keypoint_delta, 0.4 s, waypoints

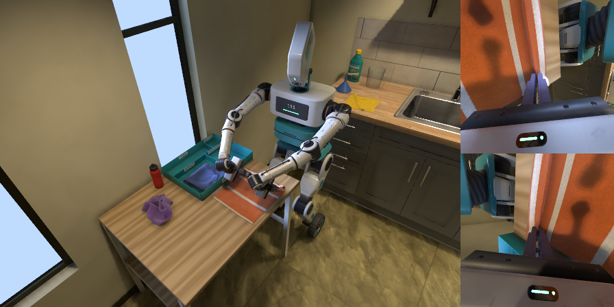R 13 1105 1211, 45 73 52, -48 69 -54, 6. L 170 1104 1073, 45 73 52, 47 -69 55, 5. Base. Camera 1132, -4 62 79, 100 7 0

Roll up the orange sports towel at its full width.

R499496499509488511491513491 L500497500509487509491513488 B500500500
